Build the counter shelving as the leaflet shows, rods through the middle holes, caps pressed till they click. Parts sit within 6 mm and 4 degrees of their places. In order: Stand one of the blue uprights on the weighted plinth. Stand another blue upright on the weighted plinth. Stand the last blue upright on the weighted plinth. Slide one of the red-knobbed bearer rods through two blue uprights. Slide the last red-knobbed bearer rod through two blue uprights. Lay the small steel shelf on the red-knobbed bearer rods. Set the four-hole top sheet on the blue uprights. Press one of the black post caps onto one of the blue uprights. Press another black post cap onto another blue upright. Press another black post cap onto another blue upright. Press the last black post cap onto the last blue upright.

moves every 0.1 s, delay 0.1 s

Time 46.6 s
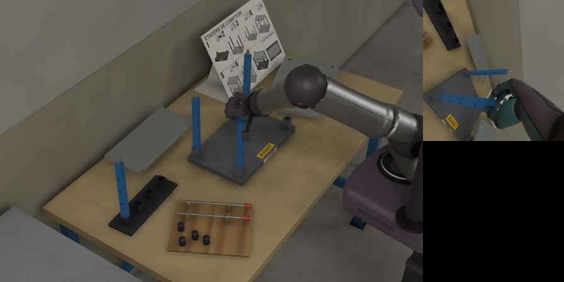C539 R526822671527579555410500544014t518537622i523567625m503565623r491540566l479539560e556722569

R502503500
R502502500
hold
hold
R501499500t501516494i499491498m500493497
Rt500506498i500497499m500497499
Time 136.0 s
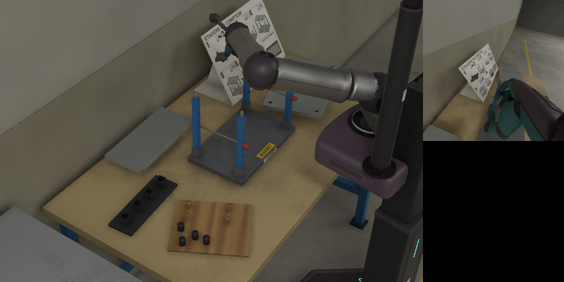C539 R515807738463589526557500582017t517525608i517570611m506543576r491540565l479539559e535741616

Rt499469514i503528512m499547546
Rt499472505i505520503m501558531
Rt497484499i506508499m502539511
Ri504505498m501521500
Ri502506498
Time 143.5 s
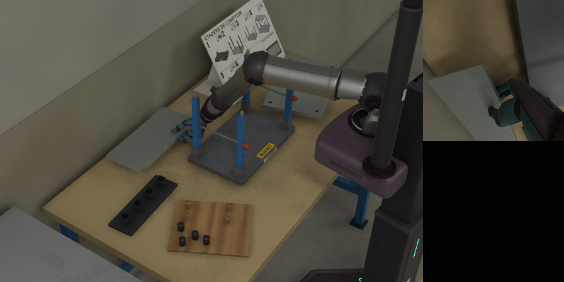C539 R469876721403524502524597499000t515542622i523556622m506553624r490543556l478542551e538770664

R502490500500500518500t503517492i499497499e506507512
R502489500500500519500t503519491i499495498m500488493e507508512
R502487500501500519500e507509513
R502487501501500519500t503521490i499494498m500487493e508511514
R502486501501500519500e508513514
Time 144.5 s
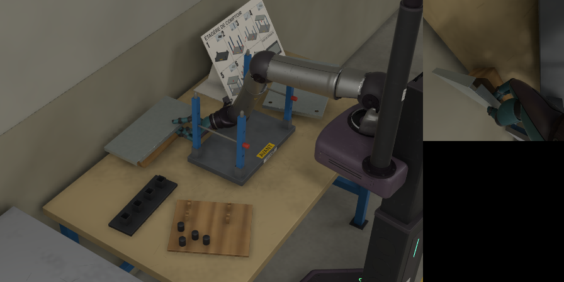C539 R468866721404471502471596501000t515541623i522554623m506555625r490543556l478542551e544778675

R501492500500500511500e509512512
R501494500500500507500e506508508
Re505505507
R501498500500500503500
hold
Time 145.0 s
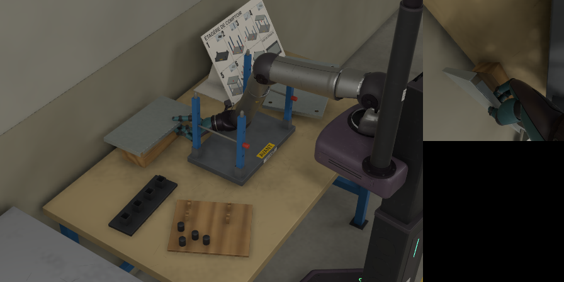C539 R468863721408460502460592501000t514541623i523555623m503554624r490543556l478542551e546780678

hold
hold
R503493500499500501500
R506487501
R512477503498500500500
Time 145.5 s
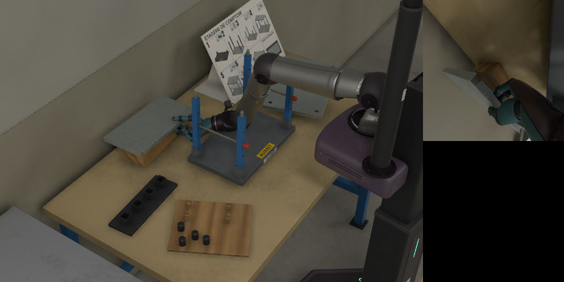C539 R469862721408460502460592501000t514541623i523555623m503554624r490543556l478542551e546779679

R517467505498500498500e497463500
R522457507498500497500
R526449508498500496500
R528446509498500496500e503442497
R529443509498500496500e505443495
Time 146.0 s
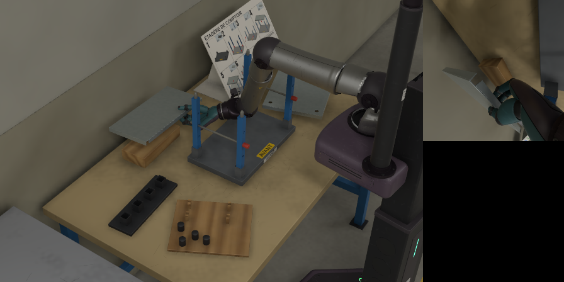C539 R476848724406465503465594499000t514541623i523555623m503554624r490543556l478542551e546760679

R529443509498500496500
R529443509497500496500
R529443509497500496500
R530443509497500496500e515449490
R530443509498500496500
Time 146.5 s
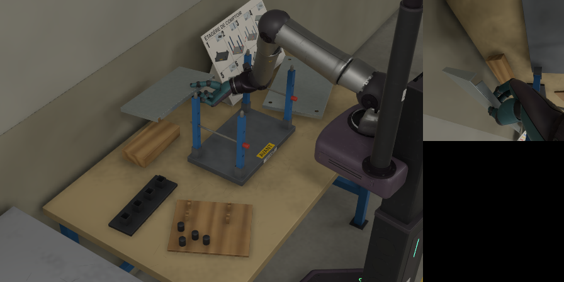C539 R486829727404472505472596496000t514541623i523555623m503554624r490543556l478542551e549741676

R530443509498500496500
R529443509498500496500
R529443510498501496500e521457485
R530444509498501496500e521460483
R531446509497500496500t502522490
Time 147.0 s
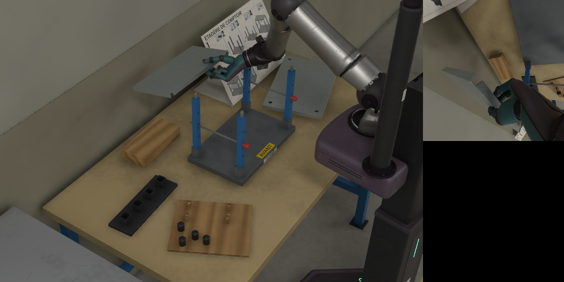C539 R499804731402480506480598494000t514542623i523555623m503554624r490543556l478542551e558717669

R533453506497500496500
R538462502497500496500
R544476497498500496500
R549488491498500496500e516482493
R554499487498500496500
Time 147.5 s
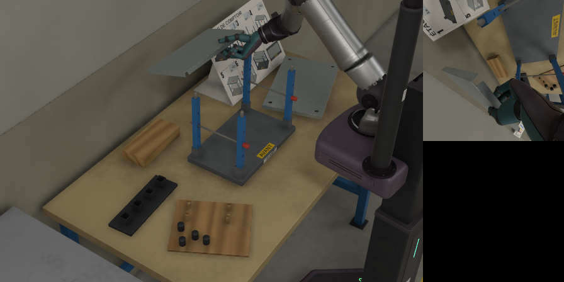C539 R513789732401488507487599490000t514542623i523555623m503554625r490543556l478542551e567706664

R557505485498500496500i499494498m501483491
R558508484497500496500
R558509483497500496500e512493503
R554509484498501496500t500522489i499496498m497483491e510495504
R547508485498500496500
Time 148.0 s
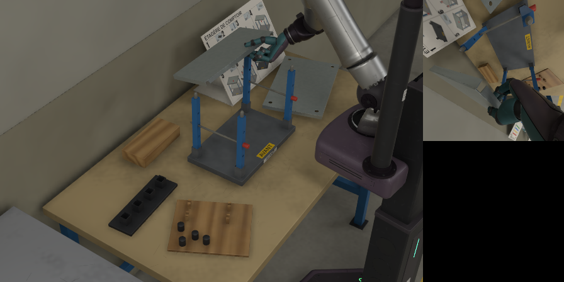C539 R536792726400495508494599487000t515541623i523554623m509556626r490543556l478542551e573702664

R537506489
R526504492499500499500
R515502496
R507500498
Rt501521490m496482490
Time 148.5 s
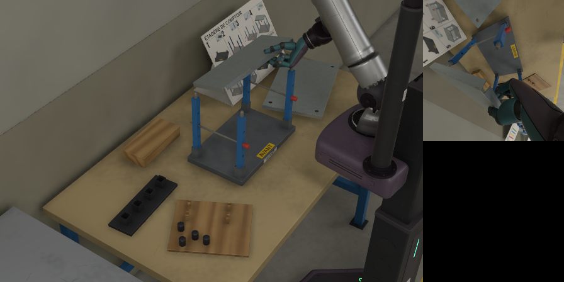C539 R548795723400500508498599485000t515542623i523554623m509556626r490543556l478542551e575701666

hold
hold
R501499499
hold
R501499498t502521490i500497499m497481489
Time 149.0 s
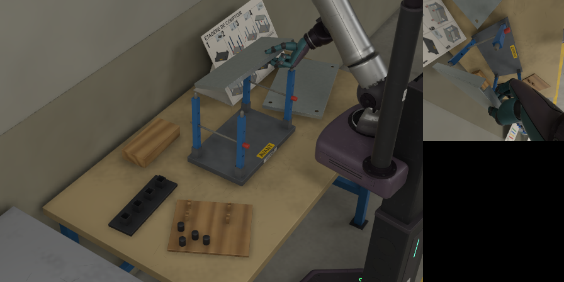C539 R548795723400500508498599485000t514542623i522554623m507555625r490543556l478542551e575701666

hold
R501499498
hold
hold
R501499499500499501500
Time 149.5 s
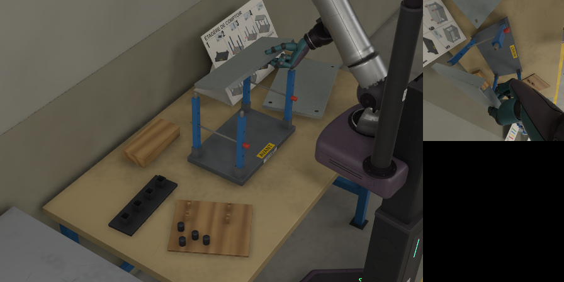C539 R548795722400500508498599485000t514541623i523555623m508555625r490543556l478542551e575701666

hold
R501499500498497501500
R501498500497496502500
R501498500496495502500t503521490i499498499m497480488
R501499500496495502500
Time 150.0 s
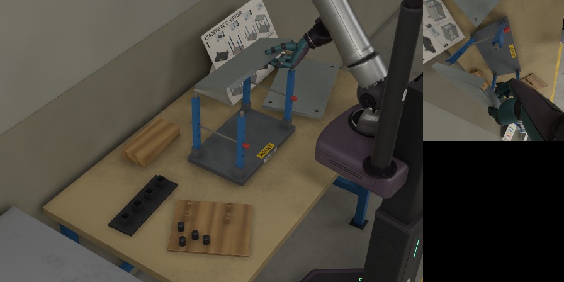C539 R548795722400499504499598483000t514542623i523555623m507555625r490543556l478542551e575702667

R501499500496494502500
R501499501496494503500
R501498500496493503500
R501499500496493502500
R501498500496494502500
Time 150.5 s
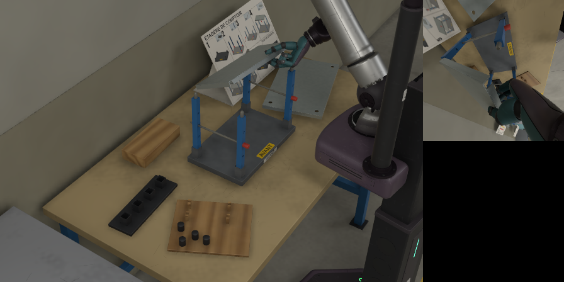C539 R548795722400498497499597478000t515542623i522556623m506555625r490543556l478542551e575704671

R500498500496495502500
R501499500497496502500
R501499500498497502500
hold
hold
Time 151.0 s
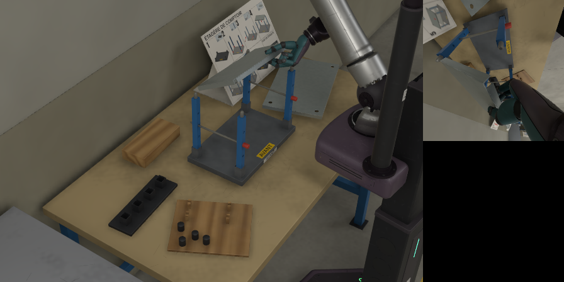C539 R548795722401497490499596473000t515542623i522556623m506555625r490543556l478542551e575706674

hold
hold
R500499499501500501500
R500499499502499502500
R500498499504499502500
R500498499505499503500
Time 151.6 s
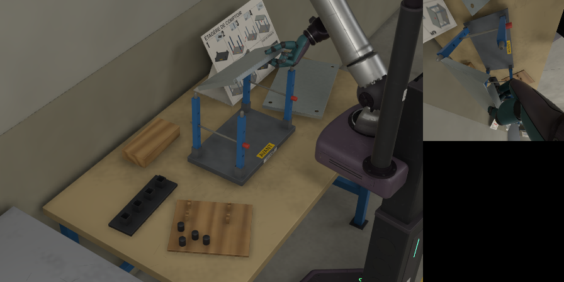C539 R548795722401496490499597474000t515542623i522556623m506555625r490543556l478542551e575706674

R500498499506499503500
R500499499506499503500t501520490m499480487
R500499499505499503500e497502500
R500499499504499503500
R501499499503499502500
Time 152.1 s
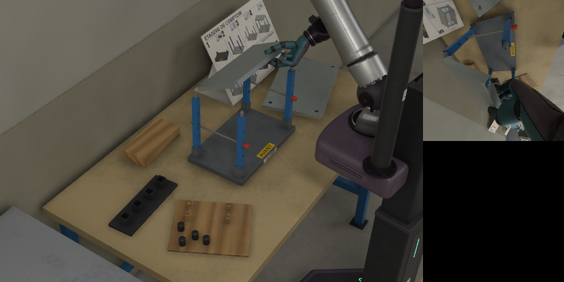C539 R548795722401495488497598482000t515541623i522556623m506555625r490543556l478542551e575706674

hold
hold
hold
hold
R501500500
R501503500500500502500i500498500
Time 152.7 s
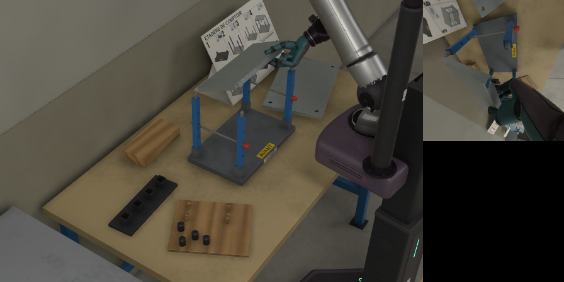C539 R548795722401494487496599484000t515541623i522556623m506554625r490543556l478542551e575706674

R501509501500499502500
R501516501
R501525501
R501531500
R502537500
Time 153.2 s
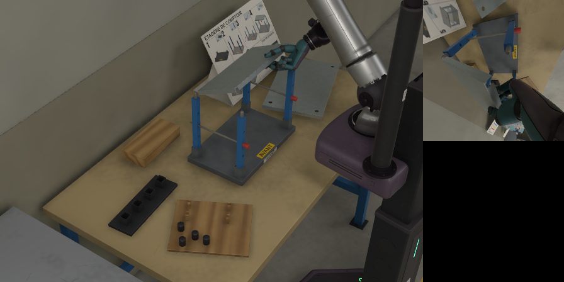C539 R548801722401494486496599484000t515541623i523556624m506554625r490543556l478542551e574711679

R501540499501500501500e491530522
R501542499e491532522
R501542499e492533522
R501541499500500502500e495533522
R502540499500500503500e497533522
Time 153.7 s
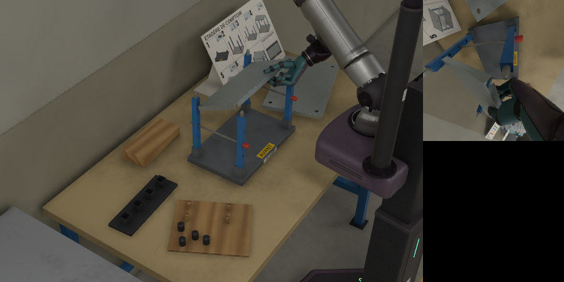C539 R548818723401494485496599485000t515541623i523556624m506554625r490543556l478542551e570724688

R502536499502500505500
R502532499504501507500
R502527498506501510500
R502523498508501512500
R503521498508500513500t500520491i500497499m499480487
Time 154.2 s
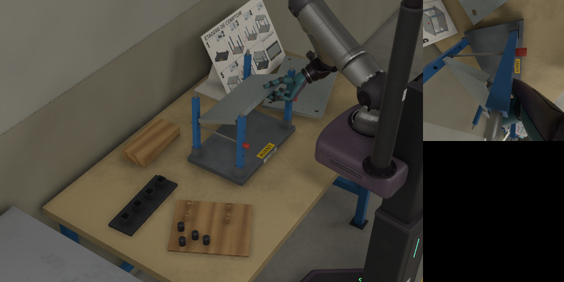C539 R548830722402488485489599489000t515541623i523556624m506554625r490543556l478542551e571734695

R503521498509500514500
R503521498509500514500e511535519
R502520498509500514500e510536517
R502519498508500513500
R502519498507500511500
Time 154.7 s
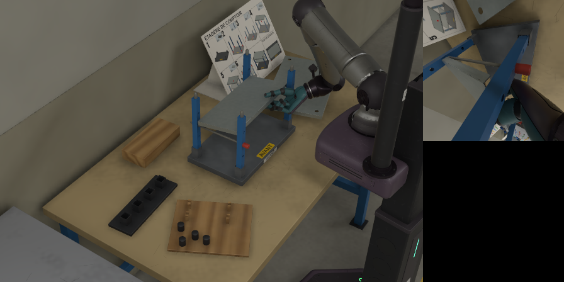C539 R549840722406471482470596502000t515541623i523556624m505554624r490543556l478542551e577750704

R501517499505500509500
R501514499
R500511499
R501510499
R501508499
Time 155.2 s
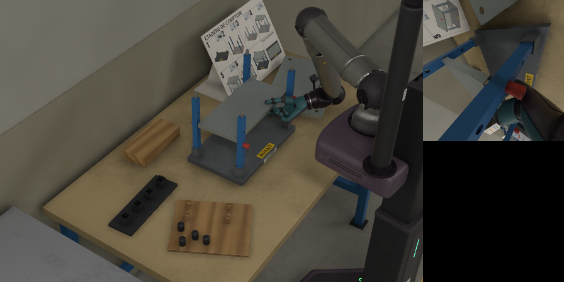C539 R550846722409464480462592508000t515541623i523556624m505554624r490543556l478542551e579758707

R501505499
R500502499
hold
R500500499500500501500
hold
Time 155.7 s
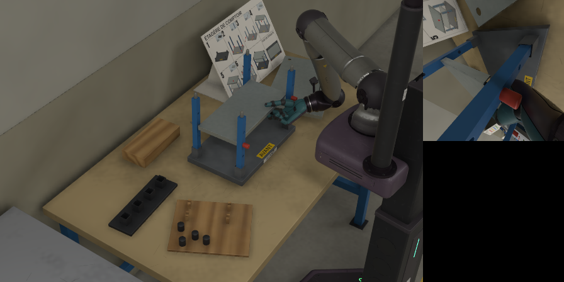C539 R550848722409464481462592508000t515540623i523556624m506554624r490543556l478542551e580760707

hold
R501500499500500500500t500511496i500499500m500490494
Rt500501500i500501500m500500501
Rt500498500i500502500m500502500
Rt500496500i500504500m499505500
Rt500488500i500512501m500512500r500499502l500499501
Rt500475501i501522502m500523501r500497503l500500503
Rt500479501i501517502m501518501r500498506l500499503
Rt500488500m501512500r500499504l501498506
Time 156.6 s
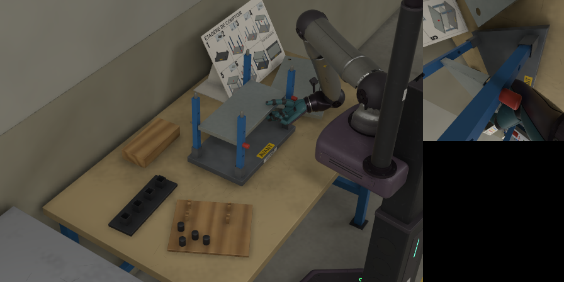C539 R550848722409464481462592508037t515521624i524574625m505572625r490541558l478541553e580760707

Ri500502500
Rr500500502l500500503
Rr500500502l500500502
Ri500501500r500500502
R502500500r500500502
R505500500r500500502
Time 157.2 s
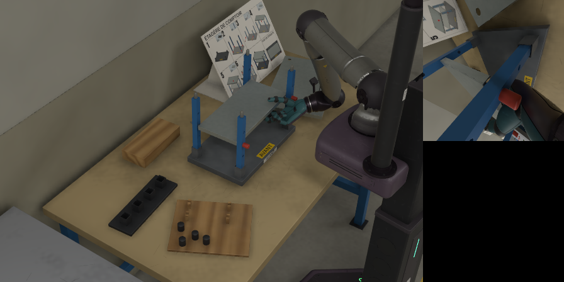C539 R550848722409464481462592508050t515514624i524579626m506579625r490540564l478539559e580760707

R510501501r500500502
R517502503e505508503
R526502505
R536502507
R541496508e534498513
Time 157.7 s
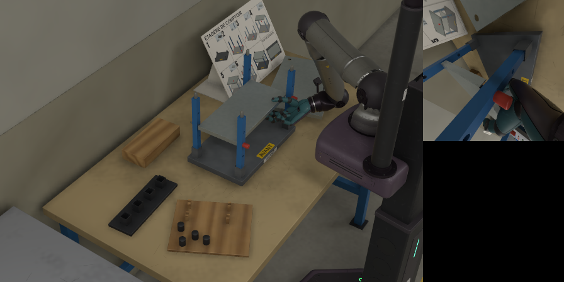C539 R556849723409464481462592508050t515514624i524579626m506579625r490540566l478539559e583763709

R541487508e539489513
R534476507e539474510
R524466504e528468504
R514465502
R507469500
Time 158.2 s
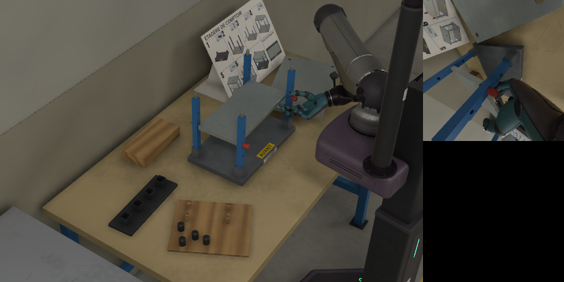C539 R569843726409464481462592508051t515514624i524580626m506580625r490540566l478539559e595756713

R503478499
Ri500499500
R500493500
hold
Ri501499499
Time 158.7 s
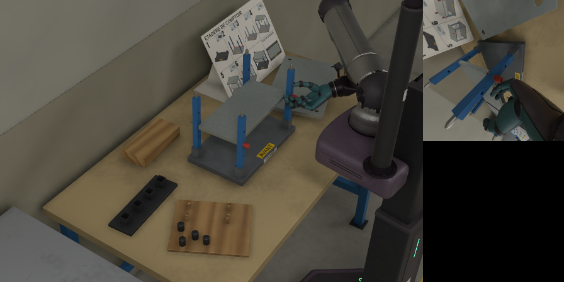C539 R571835726409464481462592508050t515514624i523579626m506580625r490540566l478539559e597748711

hold
R500500500i501500500
B499495500
B497487500
Ri501501500 B495477500
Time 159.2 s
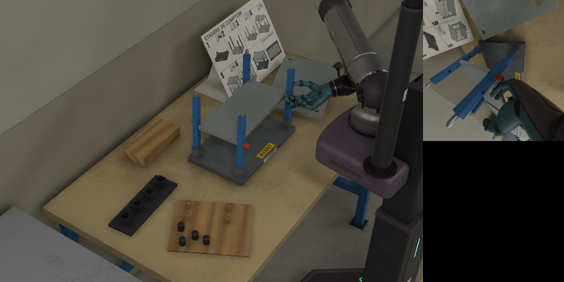C539 R572834726409464481462592507049t515514624i523577625m506580625r490540566l478539559e598748713

B492468500
Ri502505500 B490460499
B489453500
Ri500501500 B488447500
Ri499500500 B487442500
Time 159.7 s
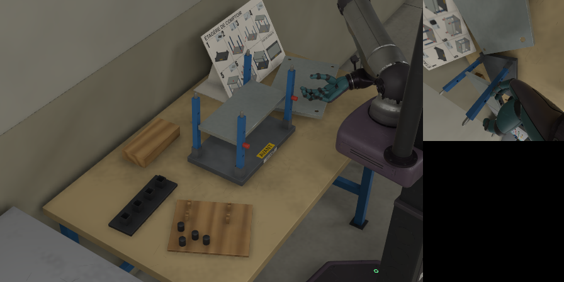C539 R592835740409464481462592508050t515514624i524580625m506579625r490540566l478539559e618748726

B485438500
Ri500499500 B485435500
B484433500
B485433500
B485435500
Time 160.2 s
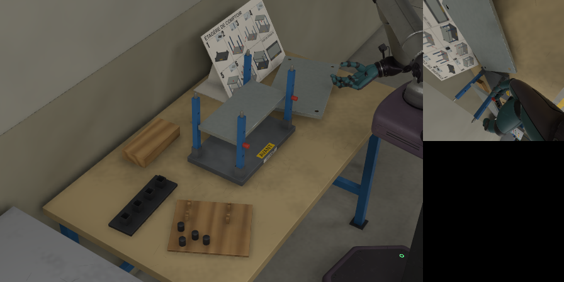C539 R619835759409464481462592508050t515514624i524579625m506579625r490540566l478539559e642748742

B486438499
B486442499
B488447500
B489454500
B491461500
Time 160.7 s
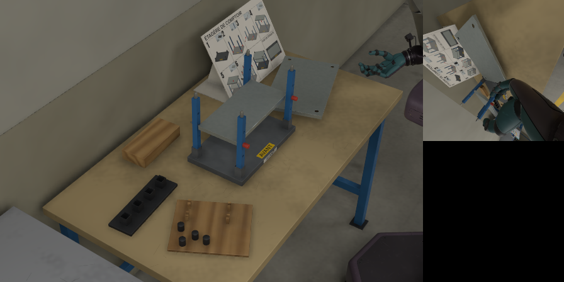C539 R647835777409464481462592508050t515514624i524579625m506579625r490540566l478539559e671748761

B493469500
B495477500
B497487500
hold
hold
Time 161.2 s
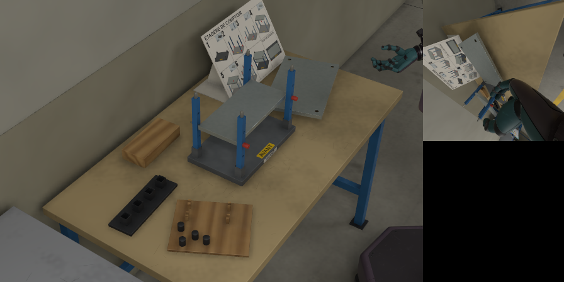C539 R658835784409464481462592508050t515514624i524579625m506579625r490540566l478539559e684748769

hold
hold
hold
hold
hold
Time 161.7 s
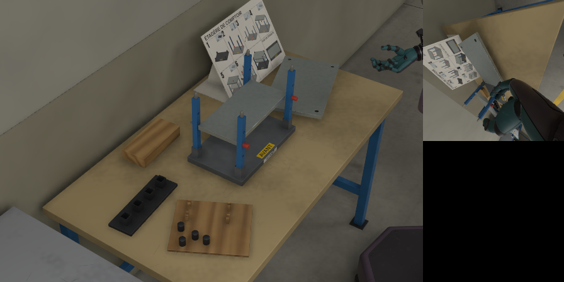C539 R658835784409464481462592508050t515514624i524579625m506579625r490540566l478539559e684748769

hold
Rt500498501i500502501
Rt500492502i499509502m500506501r500498507l501499503
Rt500483501i498519501m499515502r499505532l502496516
Rt501479499i497519499m498521501r497535552l498514541
Rt501482497i498515497m498520499r498562544l493549544
Rr499554520l492562524
Rt500496499r499528503l494545501
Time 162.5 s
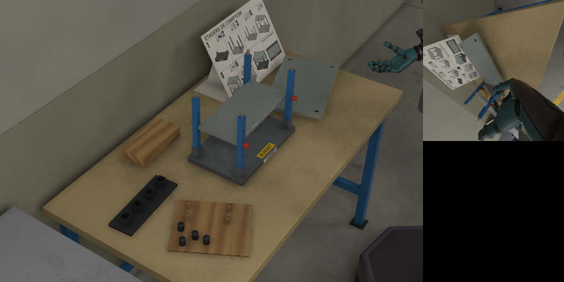C539 R658835784409464481462592508096t515490624i521603625m504604626r488585623l474570610e684748769

Rr500513498l500519494
Rl500509495
Rt500502501i500498501m500498500r500501499l501500500
R498501500500501498500t500512502i500488501m500488500r500489500l500490505
R495505501499503496500r500488500
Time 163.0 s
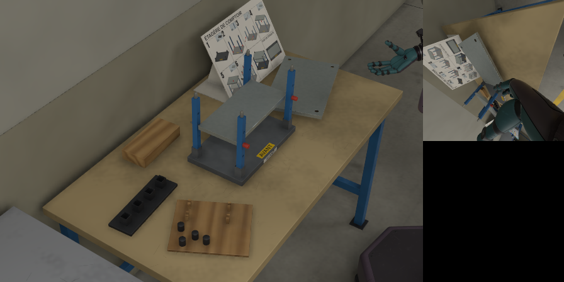C539 R658835784409464481462592508096t515488623i521604625m504606625r488605622l472601604e684748769

R489511504498506491500t500513501i500489500m500488500r500489500l500490503
R482517507496509486500i500490500m500488500r500488500l500487501
R475524511495512480500t500503498i500490500m500488500r500488500l500487500
R468529513493515475500t500503499i500490500m500488500r500488500l500488500
R465532515493517472500t500508500i500489500m500488500r500488500l500495500e451483474
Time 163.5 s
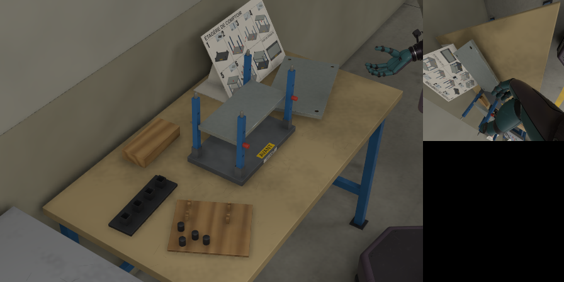C539 R652840787403477490476597507066t515504625i521584626m504585625r488584622l472580609e678746767

R463533515492518471500t500510500i500488500m500488500r500489500l500495500e447485469
R462534516493518470500t500509500i500494500m500495500r500495500
R462534516493518470500t500509500i500495500m500496500r500497500
R463532516493517472500t500507500m500499500
R466529514494516475500t500508498i500494498m500495499
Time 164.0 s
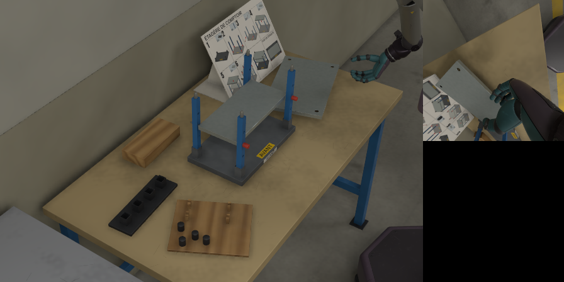C539 R636858795403521516520598496038t515517625i521570626m504571626r488571622l472572609e655740753

R473523511495513480500t500506500i500500499m500499500
R480516508497510485500t500509498i500497499m500498499
R489509505498506491500t499500500i500502501m500501500
R495504503499503495500t500499500
hold
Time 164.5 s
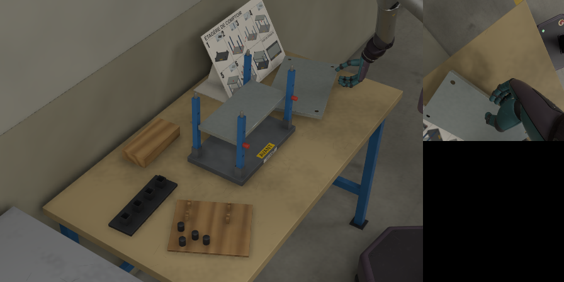C539 R627866800414543527541590486028t515526624i521568625m504569625r488570622l472572609e646741746

Ri500501500
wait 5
R500499500
hold
hold
hold
R500503500500500501500
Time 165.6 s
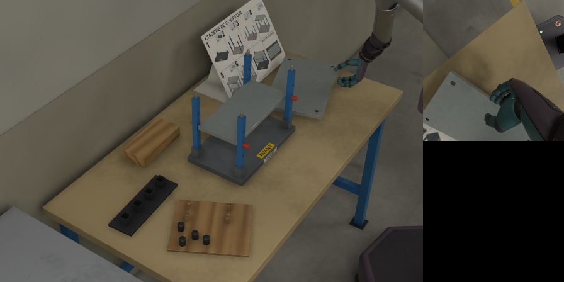C539 R627867800415545528542589486030t515524624i521569625m504569625r488570622l472572609e646741746

R499508500501500502500
R498516501501500503500e498516505
R497522501502500504500
R497526501502500504500
R495525502502500504500
